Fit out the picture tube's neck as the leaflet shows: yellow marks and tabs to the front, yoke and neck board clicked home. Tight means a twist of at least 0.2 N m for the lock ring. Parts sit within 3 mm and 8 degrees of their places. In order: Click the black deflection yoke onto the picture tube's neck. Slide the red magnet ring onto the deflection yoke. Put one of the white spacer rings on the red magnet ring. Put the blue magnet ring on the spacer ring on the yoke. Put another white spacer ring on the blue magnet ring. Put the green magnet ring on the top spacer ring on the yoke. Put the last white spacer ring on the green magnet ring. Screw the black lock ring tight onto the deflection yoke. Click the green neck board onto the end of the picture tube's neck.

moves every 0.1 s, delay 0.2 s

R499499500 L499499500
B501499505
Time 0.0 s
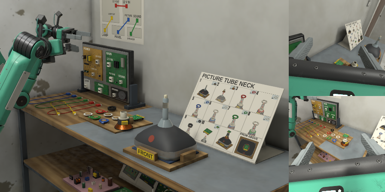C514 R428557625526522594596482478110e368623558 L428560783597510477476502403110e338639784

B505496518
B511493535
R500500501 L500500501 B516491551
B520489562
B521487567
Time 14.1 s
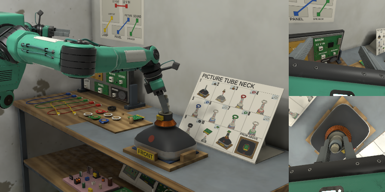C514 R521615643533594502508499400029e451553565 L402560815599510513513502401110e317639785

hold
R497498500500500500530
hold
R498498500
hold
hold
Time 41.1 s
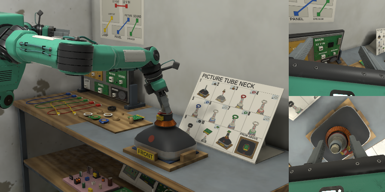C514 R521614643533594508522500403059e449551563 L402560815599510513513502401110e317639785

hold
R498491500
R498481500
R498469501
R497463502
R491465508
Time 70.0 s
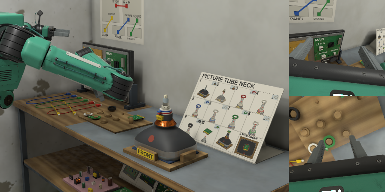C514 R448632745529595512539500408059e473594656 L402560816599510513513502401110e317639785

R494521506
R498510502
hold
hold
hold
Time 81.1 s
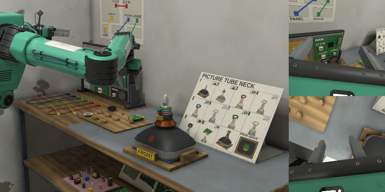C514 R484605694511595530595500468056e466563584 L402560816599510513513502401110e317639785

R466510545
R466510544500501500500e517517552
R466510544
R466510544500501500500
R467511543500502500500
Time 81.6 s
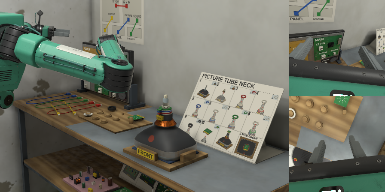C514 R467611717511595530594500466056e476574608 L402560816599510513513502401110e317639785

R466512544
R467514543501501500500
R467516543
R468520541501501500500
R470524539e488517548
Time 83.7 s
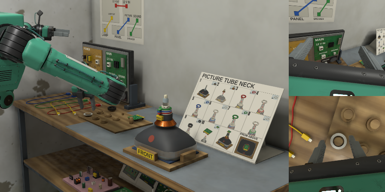C514 R431650766512595529593500462056e467601667 L402560816599510513513502401110e317639785

R499510499
hold
hold
hold
R500499499500500500460
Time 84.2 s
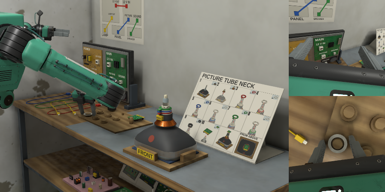C514 R431656766512595529593500462056e465604666 L402560816599510513513502401110e317639785

R500499499500500500460
R500499499500500500460
R500499499500500500490
R500499499500500500490
R500499500500500500490
hold
R499499499
hold
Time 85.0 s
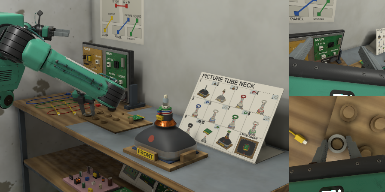C514 R431656766512595529593500462044e465604666 L402560816599510513513502401110e317639785

hold
hold
hold
R500500499
R501500498
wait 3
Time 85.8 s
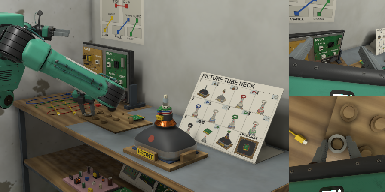C514 R431656766512595529593500462044e465604666 L402560816599510513513502401110e317639785

R500495499
R500489499
R500478498
R501469497500501500500
R504459492500502500500
R509452487500503500500
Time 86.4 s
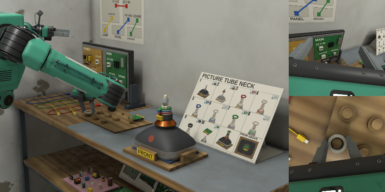C514 R432650765512595529593500462044e467601666 L402560816599510513513502401110e317639785

R514450480500505500500
R519455473500507500500
R523460468500509500500
R526464463499510500500
R528470461499511500500e512481465
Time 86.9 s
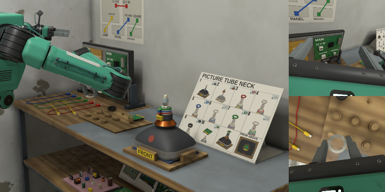C514 R437629758514595529590500456044e473592661 L402560816599510513513502401110e317639785

R530473458500512500500e511481459
R531478457500511500500
R532481455499511500500
R532484455499511500500
R532486455500512500500
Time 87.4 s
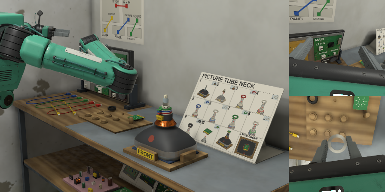C514 R453613737519595526579500439044e479583641 L402560816599510513513502401110e317639785

R532487455500512500500
R532488454500511500500
R533489454499511500500
R533489454499512500500
R533488455500512500500
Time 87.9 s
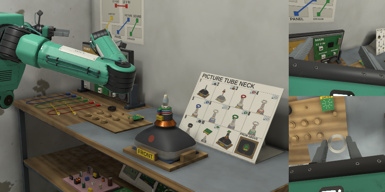C514 R472605711524595521564501423044e477574609 L402560816599510513513502401110e317639785

R533488455500511499500
R532488455500511499500e483478461
R532489454499512500500
R532489454500512500500
R533490454500511500500
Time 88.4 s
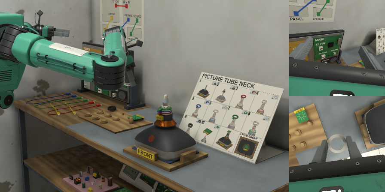C514 R488600690528595515548500412044e470566591 L402560816599510513513502401110e317639785

R533491454500511499500
R532492454499510499500
R532494454499508500500
R532495455500507500500
R530498458500505499500
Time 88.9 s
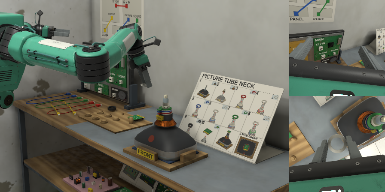C514 R505596666530595510530500405044e459558574 L402560815599510513513502401110e317639785

R527500462
R519502471
R513502481
R506501490
hold
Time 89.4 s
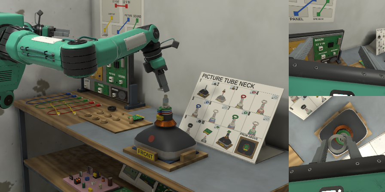C514 R520596646531595507523500403044e451552565 L402560815599510513513502401110e317639785

hold
R498499500500501500500
hold
R499498500500500500500
hold
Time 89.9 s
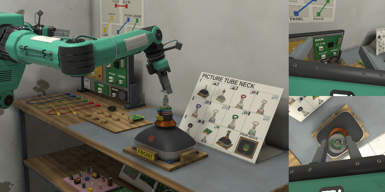C514 R522596643531595507522500403044e450551564 L402560816599510513513502401110e317639785

hold
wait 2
R498499501
R497499502
hold
hold
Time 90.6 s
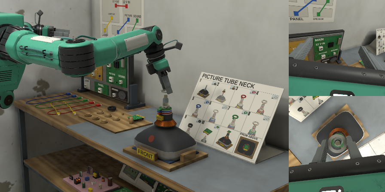C514 R522596643531595507522500403044e450551564 L402560815599510513513502401110e317639785

R499498500
hold
R498501500
R497505499
R496511499
R497516499
R498520500
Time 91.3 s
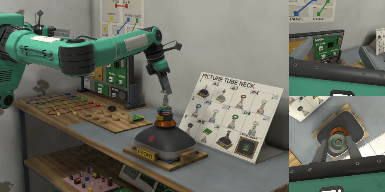C514 R522597643531595507522500403044e450551564 L402560815599510513513502401110e317639785

R499521500
R499517500
R498513500
R498508500
R498505500
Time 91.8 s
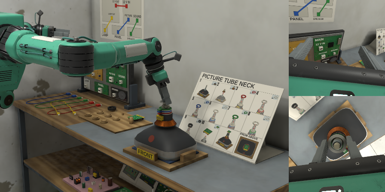C514 R522607643531595507522500403044e450551564 L402560815599510513513502401110e317639785

R499503500
hold
hold
hold
R498498500500500500512
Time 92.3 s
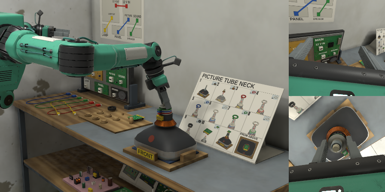C514 R522611643531595507522500403044e450552564 L402560815599510513513502401110e317639785

hold
hold
R499499501
hold
hold
hold
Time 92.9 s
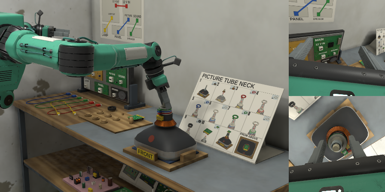C514 R521611643531595507522500403056e450552564 L402560815599510513513502401110e317639785

R498490500
R498480500
R497470503
R495465509
R490471522499498500500
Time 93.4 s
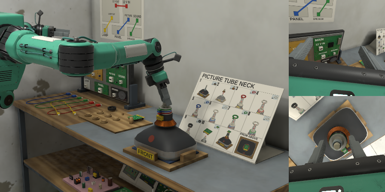C514 R521606643531595507522500403056e450551564 L402560815599510513513502401110e317639785

R484482536498496500500
R478496549497492501500e527518527
R475504557496487501500e531519535
R473509559494482502500
R474510557493478502500
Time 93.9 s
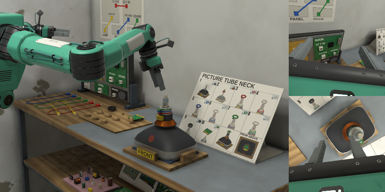C514 R514597660530595507531497405056e457556571 L402560815599510513513502401110e317639785

R474510557492476502500
R474510557492475502500
R474510556493474503500
R475510555494474503500
R474511556494474503500
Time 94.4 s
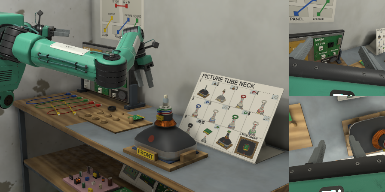C514 R501602690523597505566488426056e472567595 L402560816599510513513502401110e317639785

R475510556494475503500
R474510556495474503500
R474510555495474503500
R475510555496474503500
R475510556496474503500
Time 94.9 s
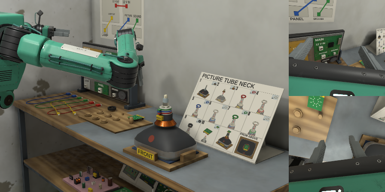C514 R488609720515599503593487467056e480574624 L402560816599510513513502401110e317639785

R475510556497474503500
R474510556497474503500
R475513555497474503500
R476516554498474503500
R477520553499474503500
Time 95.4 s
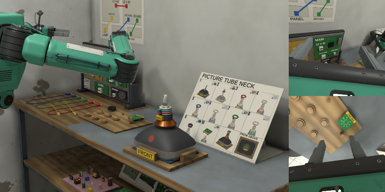C514 R475614749508600501599492514056e480576654 L402560816599510513513502401110e317639785

R477524552499476503500
R478530549499479503500
R480536545500483502500
R485540536501489501500
R490538525501494500500
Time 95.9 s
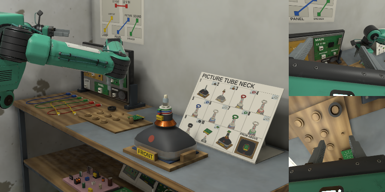C514 R463628777501600499584500555056e471578682 L402560816599510513513502401110e317639785

R493532514
R497522507
R500511502
hold
R500500498
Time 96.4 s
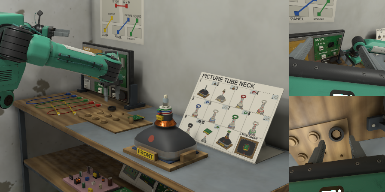C514 R458644787500600499579500561056e461584694 L402560816599510513513502401110e317639785

hold
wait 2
R500499498
R501499497
R501499497
hold
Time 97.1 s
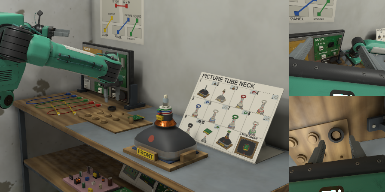C514 R459645787500600500579500561056e461585694 L402560816599510513513502401110e317639785

hold
R499507498
R498514498
R498519499
R499518500
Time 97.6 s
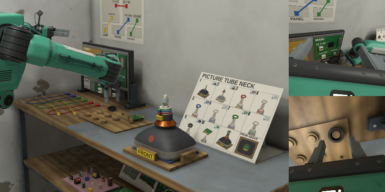C514 R458648786500600500579500561056e461586693 L402560816599510513513502401110e317639785

R499515499
R500509498
R500504499
hold
R499499499
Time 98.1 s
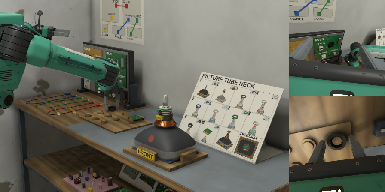C514 R458654787500600500579500561056e459589694 L402560816599510513513502401110e317639785

R499498498500500500460
R500498498500500500460
R500499499500500500460
R500499499500500500490
R499499499500500500490
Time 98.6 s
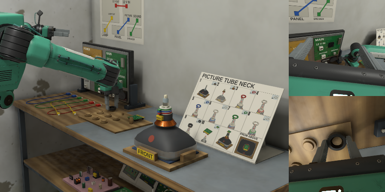C514 R458655786500600500579500561043e459589694 L402560816599510513513502401110e317639785

R500499499500500500490
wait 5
R499494498
R499487498
R500477498
R501468496500499500500
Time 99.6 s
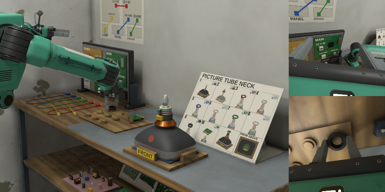C514 R458653786500600499579500561043e459589694 L402560816599510513513502401110e317639785

R504457490500498500500
R507450483500496501500
R510450474500494501500
R513453467500492500500e520484472
R516460461500490500500
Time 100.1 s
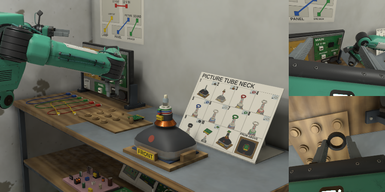C514 R460633782500600500577500564043e465581690 L402560816599510513513502401110e317639785

R517465456499488501500
R519471451499487501500
R520474449499486500500
R521480448499486500500
R522482447499487500500
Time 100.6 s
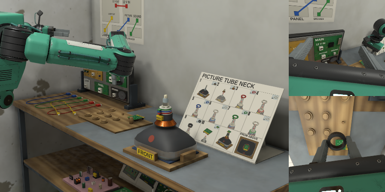C514 R470614758500600500560500580043e478572666 L402560816599510513513502401110e317639784

R521485447499487501500
R522487446500486500500
R522489446500486500500
R522489445499487500500
R521489446499487500500
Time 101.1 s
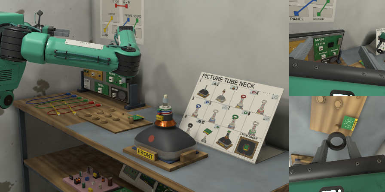C514 R481607734500600501541499591043e482568645 L402560816599510513513502401110e317639784

R521489447499487500500
R521489447499487500500
R521489447499487500500
R521489447500487500500
R521489447500487500500
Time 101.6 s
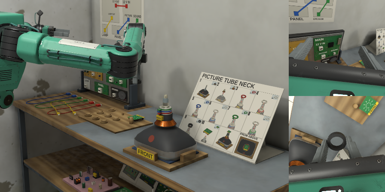C514 R493601706500600500518500598043e481564618 L402560816599510513513502401110e317639784

R521489446499487500500
R521490447499487500500
R521492448499487500500
R521493447500488499500
R522494446500490499500
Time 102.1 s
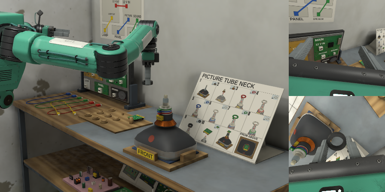C514 R505596678500600500494500600043e473559594 L402560815599510513513502401110e317639784

R521496447499493500500
R519499451499495500500
R518501455
R513502465500498499500
R508502477
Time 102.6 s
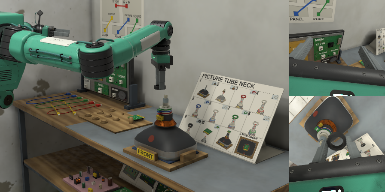C514 R517595649500600500479500598043e461555576 L402560815599510513513502401110e317639784

R504501488
hold
hold
hold
hold
hold
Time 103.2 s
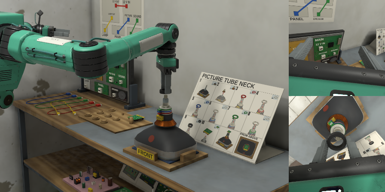C514 R520596642500600500478500598043e459554573 L402560816599510513513502401110e317639784

R498498501
R497498502
R497498502
hold
hold
hold
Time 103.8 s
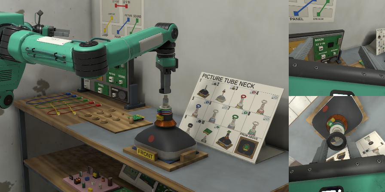C514 R519596643500600500478500598043e459554573 L402560815599510513513502401110e317639784

R500502501
R502506501
R501511501
R499514500
R498517499
R498518500
R499515500
